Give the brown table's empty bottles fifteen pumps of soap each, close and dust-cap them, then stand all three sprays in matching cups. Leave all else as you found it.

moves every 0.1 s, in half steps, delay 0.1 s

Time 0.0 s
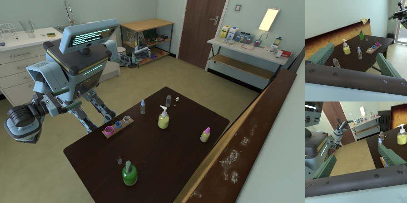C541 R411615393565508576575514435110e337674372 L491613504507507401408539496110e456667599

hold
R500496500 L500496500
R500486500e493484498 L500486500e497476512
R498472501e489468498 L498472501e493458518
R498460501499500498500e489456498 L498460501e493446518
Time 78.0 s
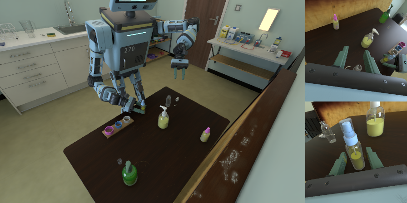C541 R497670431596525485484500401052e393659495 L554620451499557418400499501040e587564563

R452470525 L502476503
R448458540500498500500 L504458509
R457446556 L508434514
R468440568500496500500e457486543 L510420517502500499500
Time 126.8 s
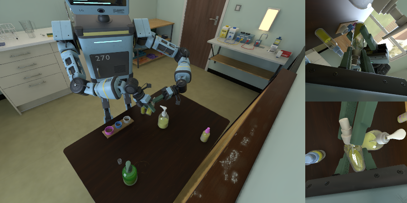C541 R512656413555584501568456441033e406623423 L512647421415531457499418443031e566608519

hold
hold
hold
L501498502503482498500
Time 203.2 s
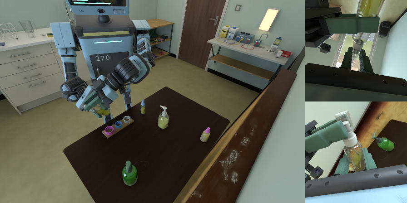C541 R458609357575519437445571456033e380648437 L444597352427555460553511416019e498590446

hold
hold
hold
hold
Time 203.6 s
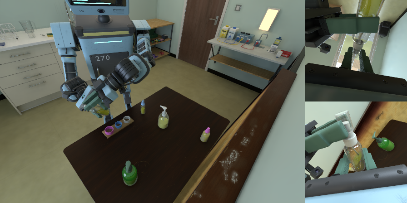C541 R458609357575519437445571456033e380648437 L444597352427555460553511416019e498590446

hold
hold
hold
hold
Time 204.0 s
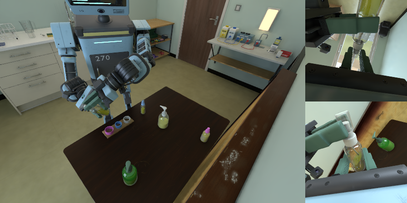C541 R458609357575519437445571456033e380648437 L444597352427555460553511416019e498590446

hold
hold
hold
hold
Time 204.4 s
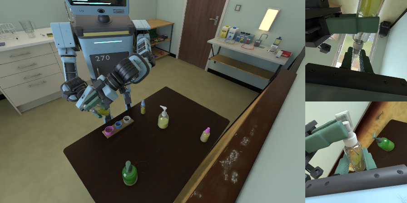C541 R458609357575519437445571456033e380648437 L444597352427555460553511416019e498590446

hold
hold
hold
hold
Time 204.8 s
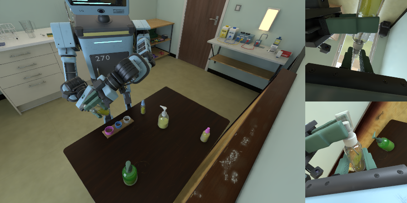C541 R458609357575519437445571456033e380648437 L444597352427555460553511416019e498590446

hold
hold
hold
hold
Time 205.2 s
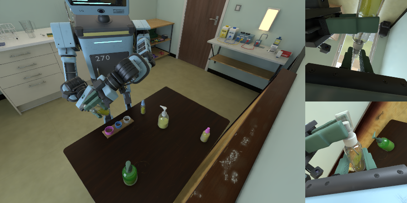C541 R458609357575519437445571456033e380648437 L444597352427555460553511416019e498590446

hold
hold
hold
hold
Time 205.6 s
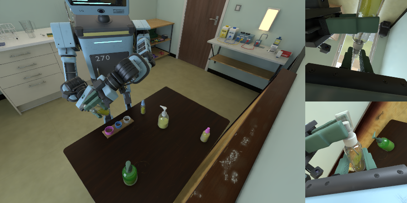C541 R458609357575519437445571456033e380648437 L444597352427555460553511416019e498590446

hold
hold
hold
hold
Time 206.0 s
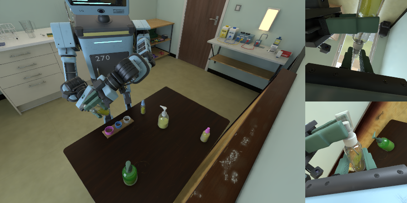C541 R458609357575519437445571456033e380648437 L444597352427555460553511416019e498590446

hold
hold
L501502502504500492500
L501502502509500486500
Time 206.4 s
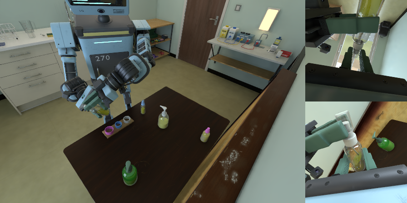C541 R458609357575519437445571456033e380648437 L445597352428557461554510416019e498589445

L501502502509500489500
L501504502506500491500
L504504502
L505500504
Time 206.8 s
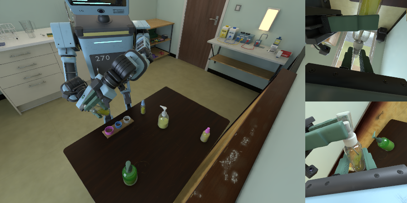C541 R458609357575519437445571456033e380648437 L445597352432564464554510417019e495584445

L505502504500500503500
L504502502498500504500
L504502502498500504500
L504500502495500506500
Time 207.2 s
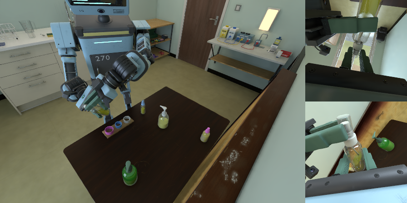C541 R458609357575519437445571456033e380648437 L445597352431562463554510417019e497586445

L504502502495500506500
L503504500495500506500
hold
L501504502500500503500
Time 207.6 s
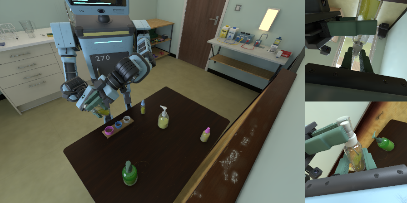C541 R458609357575519437445571456033e380648437 L446598352428557461554510416019e499591446

hold
hold
hold
hold
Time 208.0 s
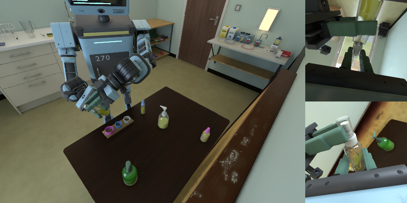C541 R458609357575519437445571456033e380648437 L446598353428556460554510416019e500591446

hold
hold
hold
L501502502500500500510
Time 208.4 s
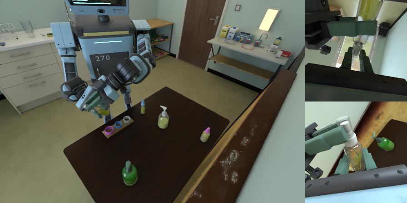C541 R458609357575519437445571456033e380648437 L446598353428556460554510416019e500591446

L501502502500500500507
hold
hold
L495498496
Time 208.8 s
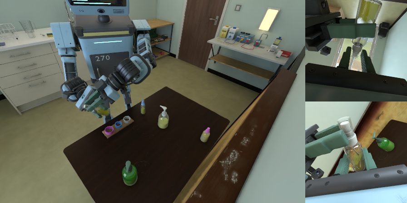C541 R458609357575519437445571456033e380648437 L446598353428556460554510416026e500592446

L485496489
L482496489
L488496494
hold
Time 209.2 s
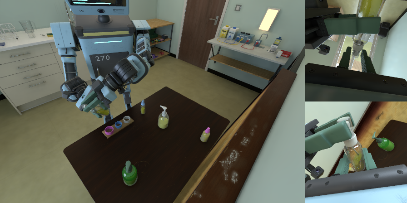C541 R458609357575519437445571456033e380648437 L443597351428557460554510416026e496588445

hold
L502502499500500500487
hold
L500500500
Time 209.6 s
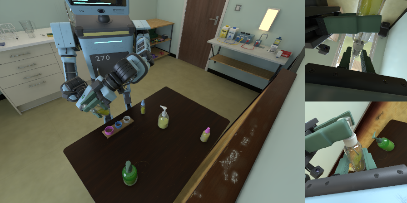C541 R458609357575519437445571456033e380648437 L443597351428556460554510416019e496588445

hold
L502502503
L506506505500500500494
L509510506
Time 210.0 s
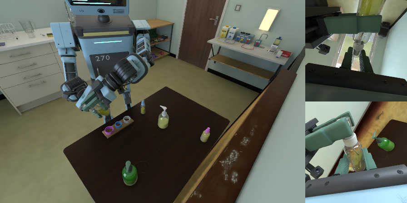C541 R458609358576519437445571456033e380648438 L443598351427556460554510416019e497590445

L510514507
L511516509
L515520511
L515520511
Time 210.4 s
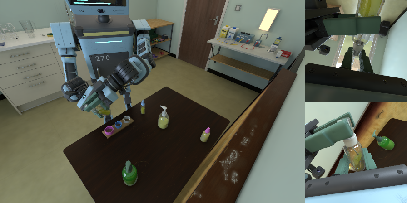C541 R459610359576520438445571456033e380649438 L444599352427555459554509416019e499593446

hold
hold
hold
hold
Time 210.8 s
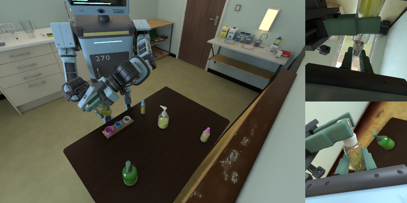C541 R459610359576520438445571455033e380649438 L445599352427554459554509416019e500594446

hold
hold
hold
hold
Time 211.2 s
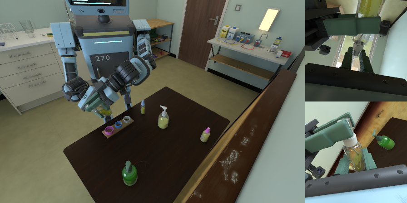C541 R459610359576520438445571455033e380649438 L445599352427554459554509416019e500594446

hold
L507510502
L503506500
L499502498
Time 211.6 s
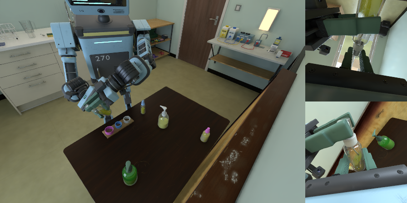C541 R459610358576520438445571456033e380648438 L444599352427555459554509416019e499592446

L499500498503500498523
L502500499503500498500
L503502500
hold
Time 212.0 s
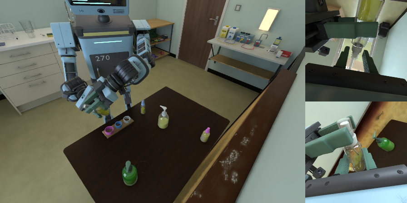C541 R458609357575519437445571456033e380648437 L444599352428556460554510416042e498590446

hold
L499492498
L502486499
R500502503 L503476500
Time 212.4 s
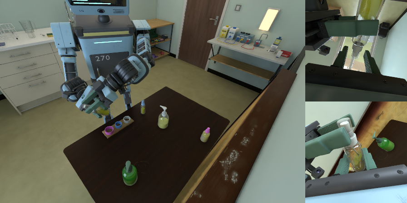C541 R458609357575519437445571456033e380648437 L444597351428557461554510416042e498589445

R499504506498498501500 L508470507504496502500
R496512515495494504500 L515472524514488509500
R493522527491490509500 L525482541525478514514e552536514
R490530537488488511500 L534498557533472518500e566556523
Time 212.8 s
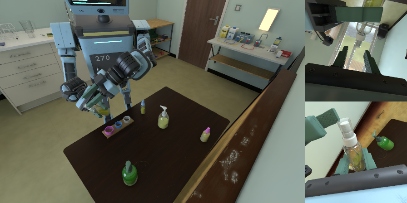C541 R457612361577519440445568451033e376650439 L448592356428556459560522423044e504592447

R487530544488486511500 L538508569538468522500
R488540551488482514500 L543522580544462527500
R487544557482480516500 L547522592551454532500
R489548560480478517500 L548530596559450536500
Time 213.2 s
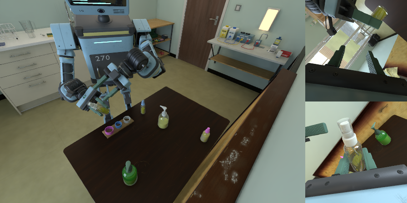C541 R454620371582521447445556437033e364652444 L457595373429556456571555456056e519608456

R497546557482478516500 L541534591561450540500
R508544551482480513500 L534540581562448541500
R519544546484480512500 L526546573563446543500
R526540543484480512500 L519550567565444545500
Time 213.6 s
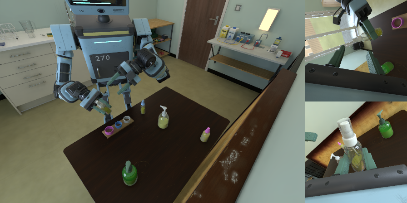C541 R456629383587524457451541423033e354653448 L464603392431555453555582514056e526624469

R531540542483480510500 L517552564565442545500
R531540542483482510500 L516554563563444546500
R528538542484482509500 L519556560560448545500
R525536541484484509500 L530564558555452542500
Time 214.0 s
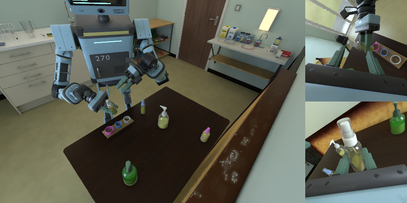C541 R462638392591525467460527412033e351652448 L468614405433554449510574566056e526639484

R519536540486484508500 L539572553546458536500
R513536542488486507500 L549578551540464531500
R509534543488486504500 L555584549536468529500
R506532542488488504500 L560588548532470526500
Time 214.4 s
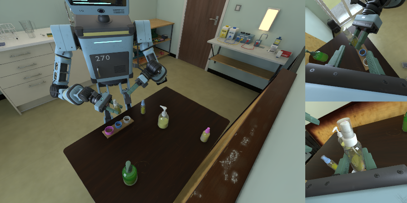C541 R465646401593527474469515406033e349652449 L478631417434553447472548583056e526650505

R505534541489488505500 L563588546530472525500
R506534542489488505500e481494501 L564588547530474525500e486520597
R506534542488486504500e482494499 L564590547530472525500
R504530539490488503500e487496502 L556582543528474524500
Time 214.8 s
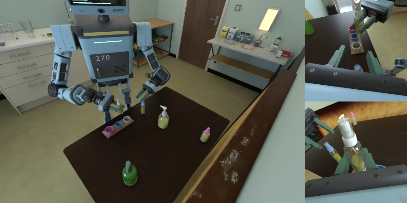C541 R467653411594528480478506403033e345652450 L492651428435553445447521582056e523655527

R503528535491490504500 L550572538523478521500
R503520525492492503500 L540554528518482514500
R502516516496494501500 L527538517513488511500
R501508509 L514520509508494507500
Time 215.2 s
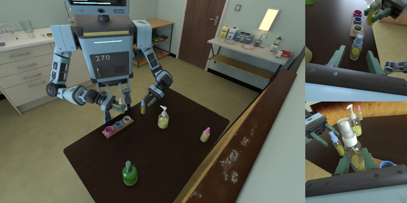C541 R467658417595528484484500401033e343651451 L501663434436552444435502576056e521655538

L505508504504498502500
L501502502
hold
hold
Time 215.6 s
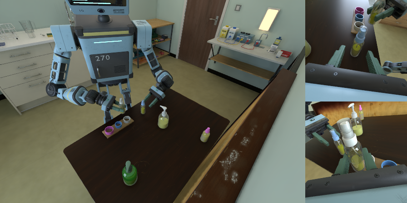C541 R467658417595528485484500401033e343651451 L502664435436553444434500575056e521655538

hold
hold
R500500500498500501500
hold
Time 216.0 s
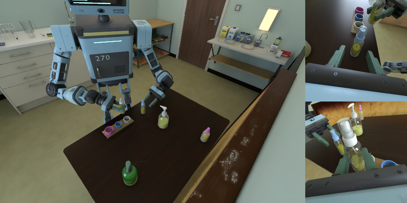C541 R467658417595528485484500401033e343651451 L502664435436553444434500575056e521655538

hold
hold
hold
hold
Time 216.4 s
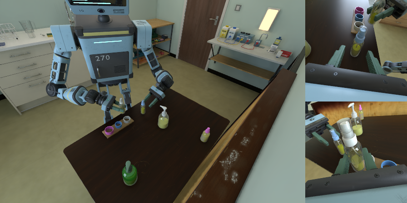C541 R467658417595529484484499401033e343651451 L502664435436553444434500575056e521655538

hold
hold
hold
hold
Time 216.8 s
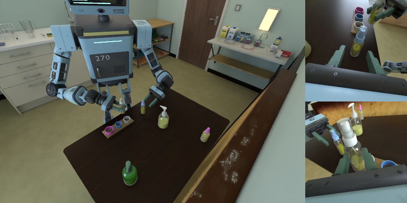C541 R467658417595529484484499401033e343651451 L502664435436553444434500575056e521655538

hold
hold
hold
hold
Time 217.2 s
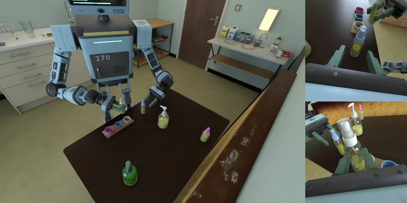C541 R467658417595529484484499401033e343651451 L502664435436553444434500575056e521655538

hold
R508500494
R517504483
R529508472
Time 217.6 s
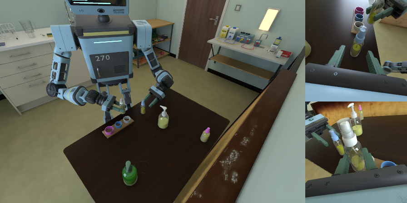C541 R469658415595528484484499401033e345651450 L502664435436553444434500575056e521655538

R536514464
R531524468
R519534479
R509540491
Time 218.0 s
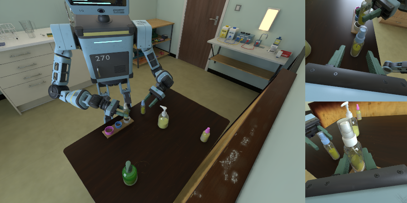C541 R476664409595528485484500401033e352651444 L502664435436553444434500575056e521655538

R502538496
R500528500
R500516500
hold
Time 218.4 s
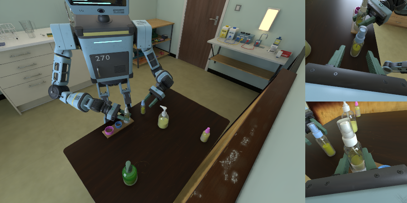C541 R476669408595528484484500401033e352650444 L502664435436553444434500575056e521655538

R500510500
hold
hold
hold
